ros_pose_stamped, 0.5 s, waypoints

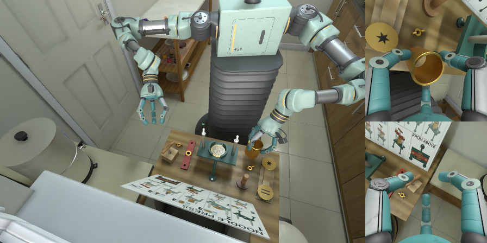R 456 -404 222, 76 8 -64, -11 -96 -25, 53, tips 0 -35 147, 30 17 147, -30 17 147. L 487 13 89, 30 -42 -86, 51 -69 51, 58, tips 0 35 145, 33 -19 146, -32 -19 146. Base. Camera 904 -208 774, -62 -11 -77, -7 99 -8
right_pose: {position: {x: 0.4559, y: -0.4035, z: 0.2219}, orientation: {x: -0.900, y: 0.105, z: -0.412, w: 0.093}}
right_gripper: {position: 0.0529}
right_thumb: {thumb_x: 0.0000, thumb_y: -0.0346, thumb_z: 0.1468}
right_index: {index_x: 0.0298, index_y: 0.0173, index_z: 0.1466}
right_middle: {middle_x: -0.0297, middle_y: 0.0171, middle_z: 0.1469}
left_pose: {position: {x: 0.4869, y: 0.0132, z: 0.0889}, orientation: {x: 0.917, y: 0.298, z: 0.081, w: 0.253}}
left_gripper: {position: 0.0579}
left_thumb: {thumb_x: 0.0000, thumb_y: 0.0352, thumb_z: 0.1451}
left_index: {index_x: 0.0325, index_y: -0.0194, index_z: 0.1462}
left_middle: {middle_x: -0.0324, middle_y: -0.0193, middle_z: 0.1464}
base: {forward: 0.0000, left: 0.0000, turn_left: 0.000}

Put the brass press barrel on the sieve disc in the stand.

right_pose: {position: {x: 0.4551, y: -0.4046, z: 0.2218}, orientation: {x: -0.900, y: 0.105, z: -0.412, w: 0.093}}
right_gripper: {position: 0.0533}
right_thumb: {thumb_x: 0.0000, thumb_y: -0.0346, thumb_z: 0.1471}
right_index: {index_x: 0.0301, index_y: 0.0176, index_z: 0.1467}
right_middle: {middle_x: -0.0300, middle_y: 0.0172, middle_z: 0.1469}
left_pose: {position: {x: 0.4659, y: -0.0715, z: 0.1949}, orientation: {x: 0.850, y: 0.469, z: 0.117, w: 0.211}}
left_gripper: {position: 0.0433}
left_thumb: {thumb_x: 0.0000, thumb_y: 0.0235, thumb_z: 0.1416}
left_index: {index_x: 0.0129, index_y: -0.0083, index_z: 0.1393}
left_middle: {middle_x: -0.0131, middle_y: -0.0078, middle_z: 0.1391}
